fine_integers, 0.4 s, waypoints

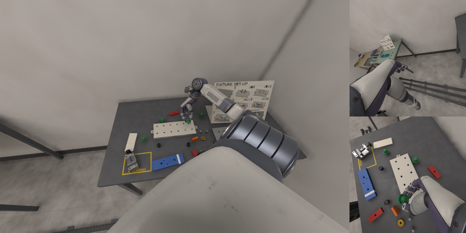R 378 -443 142, -57 38 -73, 82 20 -54, 17, tips 15 29 124, 23 61 125, 6 61 125, -10 42 56, -22 42 51. L 331 511 484, 0 0 -100, -100 0 0, 96, tips 15 12 123, 21 -106 124, 4 -106 125, -13 -107 122, -28 -104 102. Base. Head -45 50. Camera 104 -54 722, 45 -45 -77, -71 -71 0
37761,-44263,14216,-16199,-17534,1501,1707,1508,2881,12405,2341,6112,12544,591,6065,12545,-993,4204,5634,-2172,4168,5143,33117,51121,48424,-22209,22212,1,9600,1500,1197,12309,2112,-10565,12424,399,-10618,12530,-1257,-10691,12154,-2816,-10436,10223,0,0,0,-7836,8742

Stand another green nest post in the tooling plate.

37800,-44291,14180,-16193,-17528,1503,238,1601,3975,12126,2265,5600,12426,575,5621,12333,-1048,4169,5648,-2132,4168,5132,33178,51083,48420,-22207,22217,18,9600,1500,1195,12310,2112,-10563,12425,399,-10616,12531,-1257,-10692,12153,-2816,-10435,10223,597,947,-1724,-7813,8740
